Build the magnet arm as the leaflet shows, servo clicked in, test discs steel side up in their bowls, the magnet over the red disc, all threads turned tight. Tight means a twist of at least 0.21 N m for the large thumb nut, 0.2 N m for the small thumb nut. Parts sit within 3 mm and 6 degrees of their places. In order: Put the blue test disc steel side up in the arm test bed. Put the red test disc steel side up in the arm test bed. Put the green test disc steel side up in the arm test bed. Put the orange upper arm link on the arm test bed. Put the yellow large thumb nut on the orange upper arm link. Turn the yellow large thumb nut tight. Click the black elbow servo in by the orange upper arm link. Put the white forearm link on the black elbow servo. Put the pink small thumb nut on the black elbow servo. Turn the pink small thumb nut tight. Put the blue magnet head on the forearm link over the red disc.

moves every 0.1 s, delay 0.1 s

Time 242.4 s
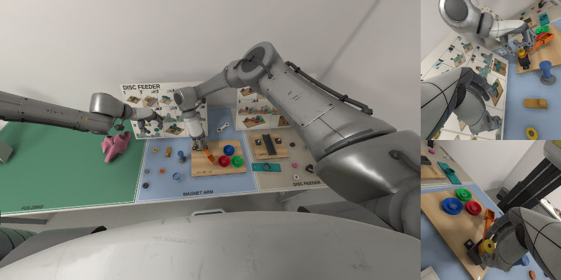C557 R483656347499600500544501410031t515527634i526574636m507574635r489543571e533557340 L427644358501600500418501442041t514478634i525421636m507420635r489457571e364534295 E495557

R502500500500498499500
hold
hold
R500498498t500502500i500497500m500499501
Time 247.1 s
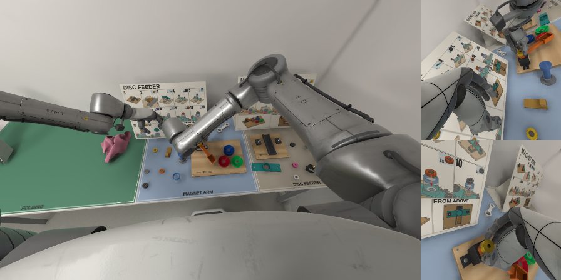C557 R483656348499600500577500564027t515528634i526571636m506571635r489546560e540565341 L427644358501600500418501442041t514478634i525421636m507420635r489457571e363534295 E495557

Rt500501500r500498505
R501499500500495500500r500498508
R501499500500475500500r500498508e507487503
R501499499500456500500r500499506
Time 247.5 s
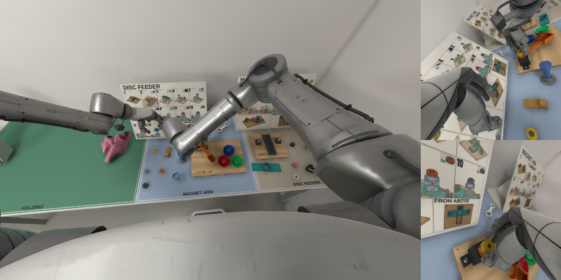C557 R483656348500600500575500566031t515527634i526574636m506574635r489544565e541564341 L427644358501600500418501442041t514478634i525421636m507420635r489457571e363534295 E495557

R502498499501448500500e522477505
R502499499500446501500e529474505
R502499499500446501500r500500501
R502499499500446501500e535481502
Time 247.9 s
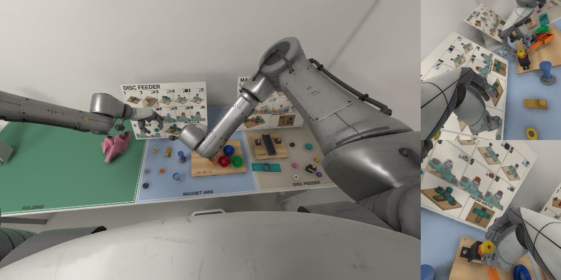C557 R483656348500600500511500599031t515527634i526574636m506574635r489543570e549554343 L427644358501600500418501442041t514478634i525421636m507420635r489457571e363534296 E495557

R501498498500446501500
R501499498500446501500e536485499
R502499499499446501500
R502499500499445501500
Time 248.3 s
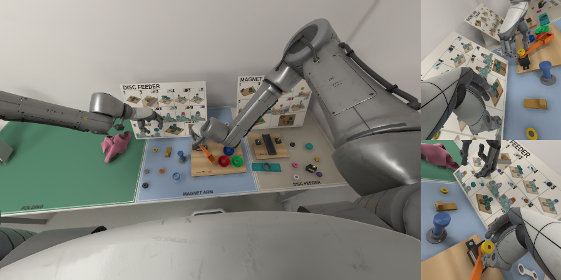C557 R482656348500600501435499576031t515527634i526574636m506574635r489543571e562546343 L427644358501600500418500442041t514478634i525421636m507420635r489457571e363534295 E495557

R502499500499446501500
R503499500499446500500
R503499500499446500500
R502499500499446500500
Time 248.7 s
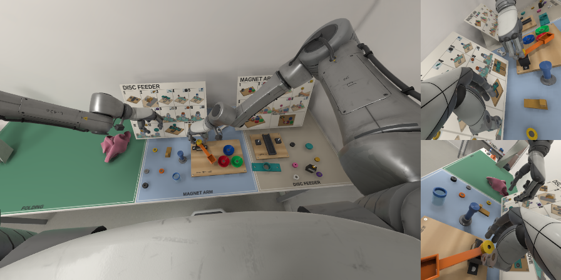C557 R482656347500600501400500504031t515527634i526574636m506574635r489543571e571547342 L427644358501600500418500442041t514478634i525421636m507420635r489457571e363534295 E495557

R501499500499446500500e477521502
R501499499499447500500
R501499499499447500500
R500499499500446499500
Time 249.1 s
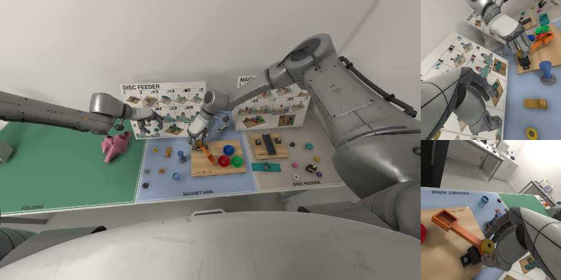C558 R483656347499600501429500430031t515527634i526574636m506574635r489543571e563555343 L427644358501600500418500442041t514478634i525421636m507420635r489457571e363534295 E495557

R500499499500446499500
R500498499500446499500
R500498499501446498500
R500498499501451498500e455505491
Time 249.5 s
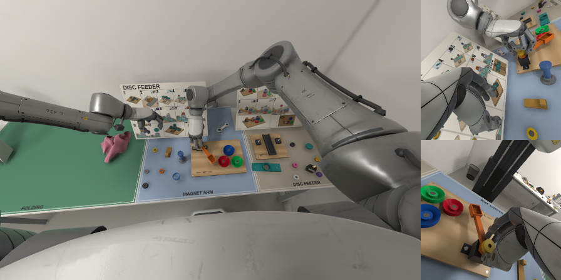C558 R483656348498600500503500400031t515527634i526574636m506574635r489543571e542558342 L427644358501600500418500442041t514478634i525421636m507420635r489457571e363534295 E495557

R500499499500471498500
hold
hold
hold
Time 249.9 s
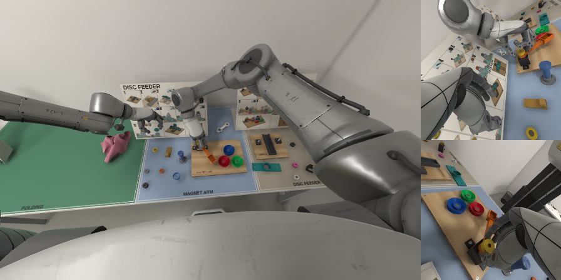C557 R483656348499600500547500412031t515527634i526574636m506574635r489543571e531558340 L427644358501600500418501442041t514478634i525421636m507420635r489457571e364534295 E495557

Rt500503500i499496500m501498500
Rt501505500i499493500m501496500
Rt501505500m500496500
Rt501505500i500498499m500495500
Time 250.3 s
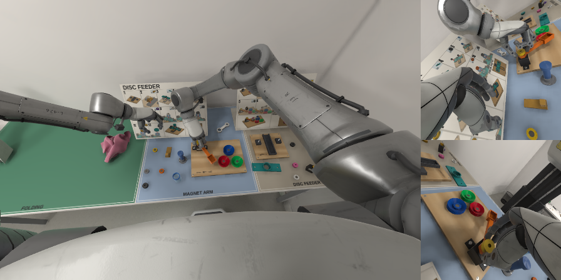C557 R483656348500600500546500411026t515529634i525571636m507572635r489543571e531558340 L427644358501600500418501442041t514478634i525421636m507420635r489457571e363534295 E495557

Rt500504499i500496499m500499500
R501499499t501510497i499493498m500496498r500501498
Rt501512497i499491498m500495498r500500497
Rt501512497r500500497
R501499499500505501500t501512497i499491498m499494498r500500497
R501499499500524501500t501512497r500500497
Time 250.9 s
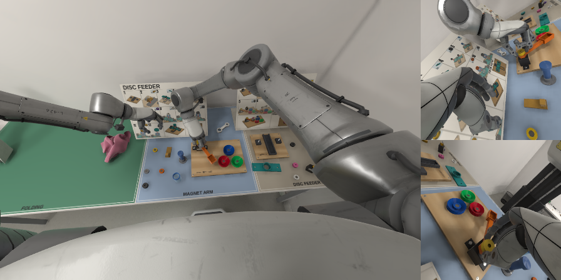C558 R483656348500600500546500411023t515531634i526569636m507570635r489543568e531558340 L427644358501600500418501442041t514478634i525421636m507420635r489457571e363534295 E495557

R501499499500544500500t501512497r500500497
R502499499500552500500t501512496m500495498r500500497
R502499499500553501500t501514496i498491497r500501497
R501499499500554502500t501516496i498490497m500494498r500501497e551498503
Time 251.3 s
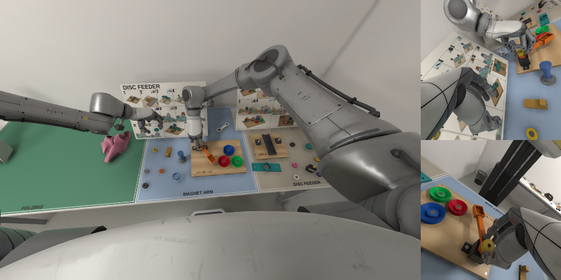C558 R483656348501600501493501400022t515531634i526569636m506570635r489544565e544560342 L427644358501600500418501442041t514478634i525421636m507420635r489457571e363534295 E495557

R501499499500554502500t501518495i498489496m500493497
R501499499500554501500t501518495i498489497r500501498
R501499499500554501500t501518495
R501498499500554502500t501518495m500494498r500501499
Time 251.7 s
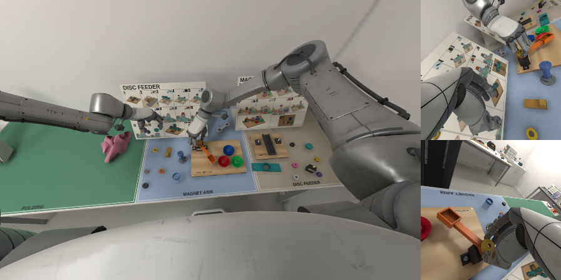C557 R483657348501600500422501437022t515531634i527568636m507569635r489545562e565557342 L427644358501600500418501442041t514478634i525421636m507420635r489457571e363534295 E495557

R500498499500553502500t501518495r500502499
R500499499500553501500t501518495
R499498499501554501500t502518495
R499498499501554501500t502518495e470482503
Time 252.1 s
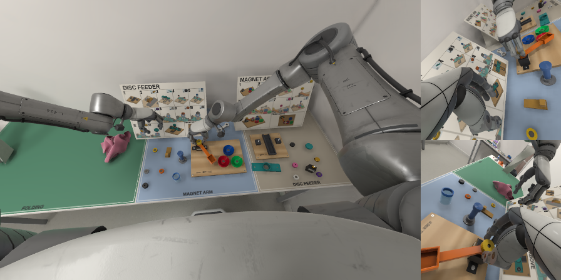C557 R482657348500600499401500514022t515531634i527568636m507569635r489547560e570547342 L427644358501600500418500442041t514478634i525421636m507420635r489457571e363534295 E495557

R499498500501553501500t502519494i498491497e483507502
R500498499501553499500t502519494e492530502
R502499499501554498500t502520494i498493497m500497498
R501499499501554499500t502521494e472526501
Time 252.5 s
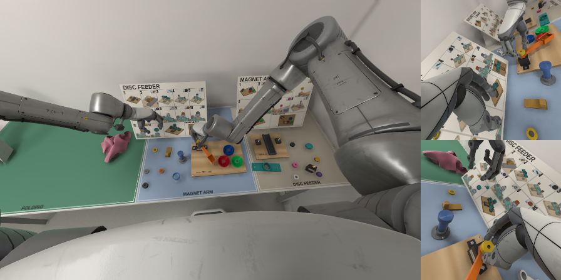C557 R482656348498600499443500582022t515529635i526567636m507568634r489547560e564548343 L427643358501600500418501442041t514478634i525421636m507420635r489457571e363534296 E495557

R500499499501553499500t502520494i498491497m500495498
R500498499501553498500t502519495e465525497
R500498499501553498500t502519495e465524495
R500499499501554499500t502519495
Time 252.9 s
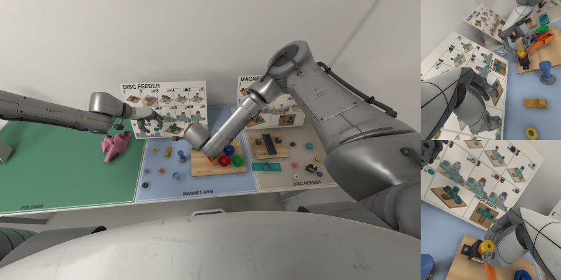C557 R483656348498600499521501598022t515530634i526568635m507569634r489547560e552559343 L427643358501600500418501442041t514478634i525421636m507420635r489457571e363534296 E495557

R501498499500549499500t502520494e473518494
R501498499500529499500t502520494
Rt502519494
Rt502519494
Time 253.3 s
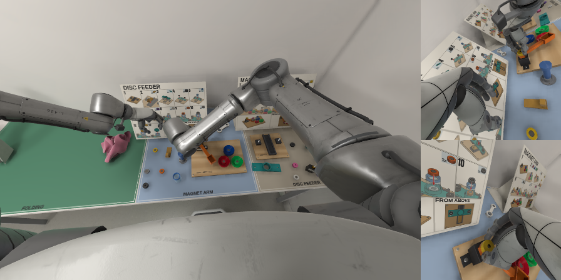C557 R483657348499600500576501565022t515530634i526568635m507569634r489547560e543568340 L427644358501600500418501442041t514478634i525421636m507420635r489457571e364534295 E495557

Rt501514496i498493498m500497499
Rt501509498i499495499m500498500
Rt500503500i500498500m500499500
Rt500499500i501500500m500500499
hold
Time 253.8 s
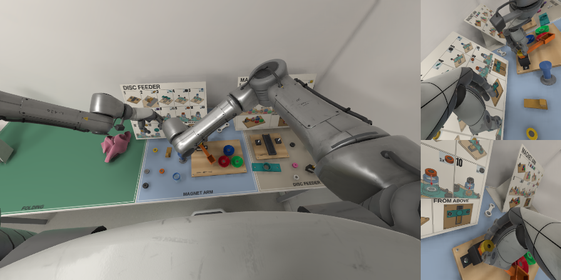C557 R483657348499600500577500564024t515529635i526569636m507569635r489547560e542568340 L427644358501600500418501442041t514478634i525421636m507420635r489457571e363534295 E495557

Ri500501500m500501500
Rt500500499i499501499m500501500
Rt500498499i499504499m500504500
Rt500497500
Rm500502500
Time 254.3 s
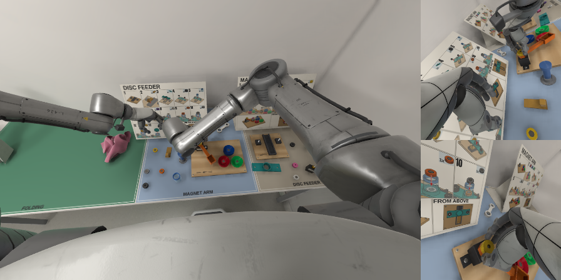C557 R483656348499600500577500564028t515527634i526571635m507572634r489547560e542567340 L427644358501600500418501442041t514478634i525421636m507420635r489457571e363534295 E495557

Rt500500501i500502500r500498504
R501499499500495500500t500501500m500500501r500499505
R501499499500475500500t500502500r500499506e505488503
R501500500501456500500m500501501r500499506
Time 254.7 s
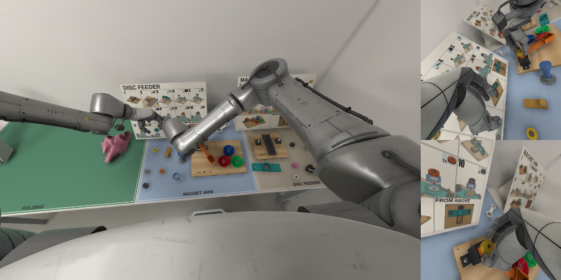C557 R483657348499600500571500570031t515526634i526574635m507574635r489546564e542567341 L427644358501600500418501442041t514478634i525421636m507420635r489457571e363534295 E495557

R501499499501448500500r500499505e523475506
R502499498500446500500r500498504e527474505
R501499499500446501500e532476503
R501498499499446501500
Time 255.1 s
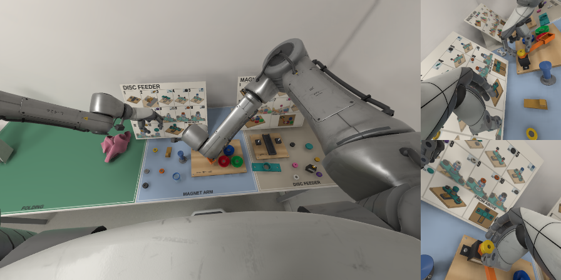C557 R483657348501600501501499600031t515527634i526574635m507574635r489544570e550557343 L427644358501600500418501442041t514478634i525421636m507420635r489457571e363534296 E495557

R502499499499446501500e536480500
R502499499500446501500
R501498499500446501500e532488498
R501498499499445501500
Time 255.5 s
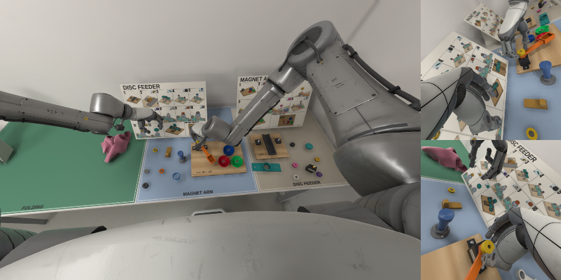C557 R482656348501600501428500569031t515527634i526574635m507574636r489543571e564548343 L427644358501600500418501442041t514478634i525421636m507420635r489457571e363534295 E495557

R502499499499445501500
R503499500499446501500
R503499500499447500500
R502499500499446500500
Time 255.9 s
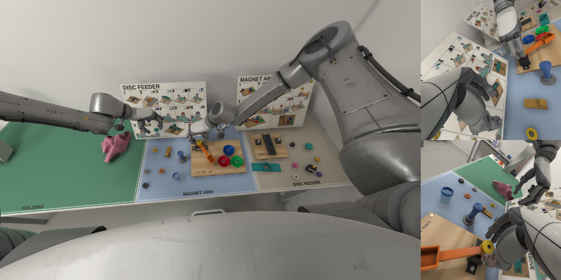C557 R483656348500600502400500494031t515527634i526574635m507574636r489543571e571548342 L427644358501600500418500442041t514478634i525421636m507420635r489457571e363534295 E495557

R501499500499446500500
R500499499499446500500
R500499499499446499500r500500501
R500499499500447499500
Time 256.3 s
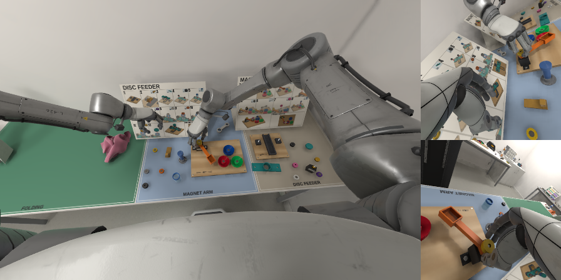C558 R483657348499600501437500423031t515527634i526574635m507574636r489543571e562554343 L427644358501600500418500442041t514478634i525421636m507420635r489457571e363534295 E495557

R500499499500447499500
R500499499500446498500
R500498499501446498500e448507491
R500498498501451498500
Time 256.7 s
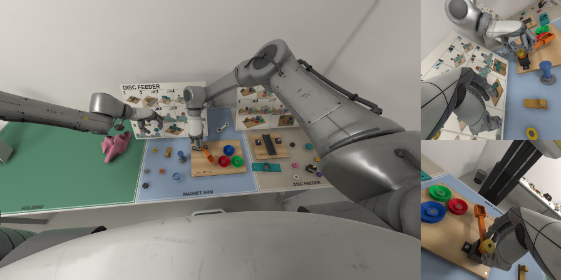C558 R483657348498600500513501401031t515527634i526574635m507574636r489543572e541557342 L427644358501600500418500442041t514478634i525421636m507420635r489457571e363534295 E495557

R500499498500471498500
R501499499500490499500
hold
hold
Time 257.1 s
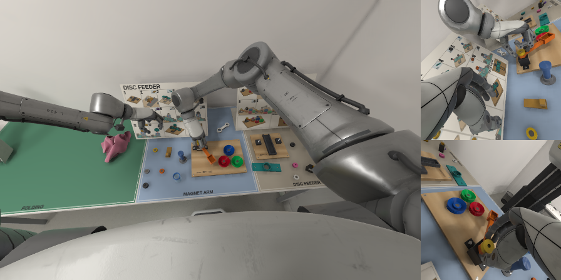C557 R483657348499600500547500412031t515527634i526574635m507574636r489543572e530557340 L427644358501600500418501442041t514478634i525421636m507420635r489457571e364534295 E495557

Rt501503500i500499501m500497500
Rt501506500i500496501m500494500
hold
Rt500501500i500493500m500499500
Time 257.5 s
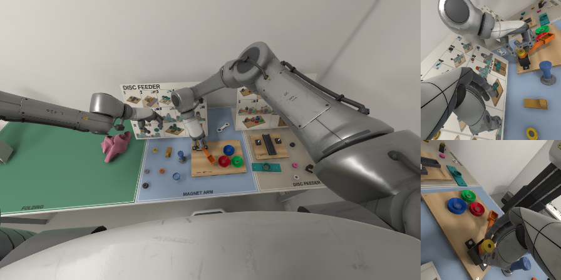C557 R483657348499600500547500412026t515530635i526572636m507571636r489543572e530557339 L427644358501600500418501442041t514478634i525421636m507420635r489457571e363534295 E495557

R501499499t500500499i500493499
Rt501506499i499497499m499496499
Rt501512497i499495498m499493498r500500497
Rt502518495i498493497m499491496
R501499499500505500500t501514496i499493498m500493497r500500497
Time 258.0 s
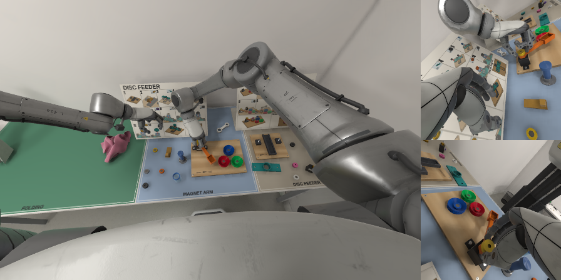C557 R483657348499600500547500412024t515530634i526570636m507571636r489543571e530557340 L427644358501600500418501442041t514478634i525421636m507420635r489457571e363534295 E495557

R501499499500525500500t501513497m500493497r500500497
R501499498500545500500t501513497r500500497
R502499499500552501500t501513497r500500497
R502499499500553501500t501515496i498492498m500492498r500500497
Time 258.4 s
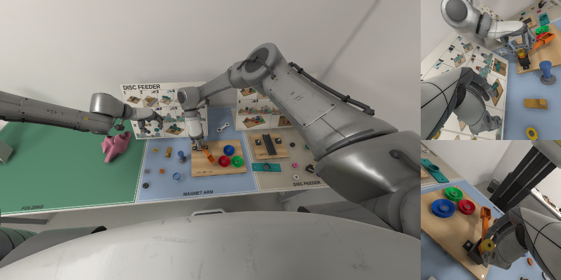C557 R483657348500600501513501401023t515531634i526569636m507570635r489544567e538558341 L427644358501600500418501442041t514478634i525421636m507420635r489457571e364534295 E495557

R501499499500554501500t501516495i498491497m500492497r500501497
R501499499500554502500t501518495i498490497m500491497r500501497
R501499499500554502500t501518495r500501497
R501498499500554502500t501518495r500501498
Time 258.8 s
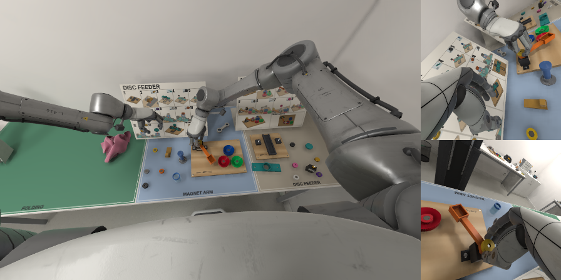C557 R483657348501600501437501422022t515531634i526569635m507570635r489544563e560557343 L427644358501600500418501442041t514478634i525421636m507420635r489457571e363534295 E495557

R501498499500554502500t501518495
R500498499500554501500t501518495r500502499
R499498499500554501500t501518495
R499498499500554502500t501519495
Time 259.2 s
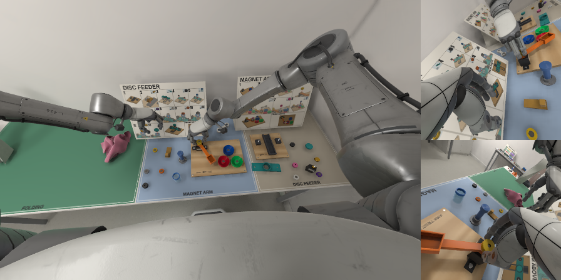C557 R483657348501600500400501493022t515531634i526569635m507570635r489546561e571550342 L427644358501600500418500442041t514478634i525421636m507420635r489457571e363534295 E495557

R499498499501554501500t501519494e476487503
R499498500501554500500t501519494i498492498e485509503
R501498500501554500500t501520494i499493498m499493497
R502499499501554499500t501521494i499494498m499494498
